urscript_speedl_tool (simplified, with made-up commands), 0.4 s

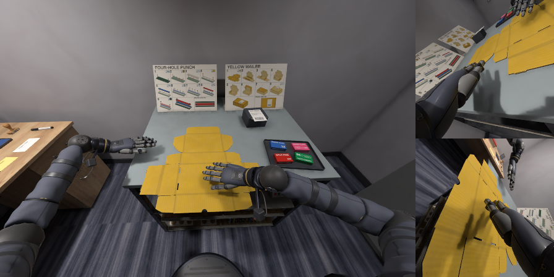R 86 533 287, 3 93 36, -96 -7 26, 30, tips 56 104 74, 27 143 96, 4 154 102, -18 145 98, -39 120 88. L -341 541 429, 25 96 13, -83 28 -48, 30, tips 55 -104 74, 27 -144 97, 5 -153 102, -18 -145 97, -40 -123 85. Base. Head -2 44. Camera 1410, 0 70 72, 100 0 0

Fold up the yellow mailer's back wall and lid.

right: speedl(in_tool([0.019, 0.011, 0.058, -0.08, -0.23, -0.03]), a=5)
right: rq_move(177)
right: set_thumb([0.000, 0.000, 0.000])
right: set_index([0.000, 0.000, 0.000])
right: set_middle([0.000, 0.000, 0.000])
right: set_ring([0.000, 0.000, 0.000])
right: set_little([0.000, 0.000, 0.000])
left: speedl(in_tool([-0.037, -0.030, 0.019, 0.05, 0.00, 0.02]), a=5)
left: rq_move(177)
left: set_thumb([0.000, 0.000, 0.000])
left: set_index([0.000, 0.000, 0.000])
left: set_middle([0.000, 0.000, 0.000])
left: set_ring([0.000, 0.000, 0.000])
left: set_little([0.000, 0.000, 0.000])
set_base([0.000, 0.000, 0.000])
set_head([0.00, 0.00])
